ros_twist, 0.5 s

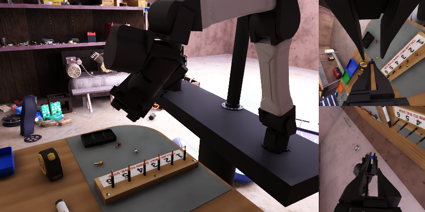R 420 186 201, 64 77 -1, -59 48 -65, 34. L 457 199 180, 25 -57 -78, -65 50 -57, 8. Camera 621 687 382, -40 -84 -38, -90 43 1

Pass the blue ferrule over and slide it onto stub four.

right_twist: {linear: {x: 0.004, y: 0.005, z: -0.011}, angular: {x: -0.01, y: 0.02, z: 0.00}}
right_gripper: {position: 0.017}
left_twist: {linear: {x: 0.000, y: 0.001, z: 0.000}, angular: {x: 0.00, y: 0.00, z: 0.01}}
left_gripper: {position: 0.006}
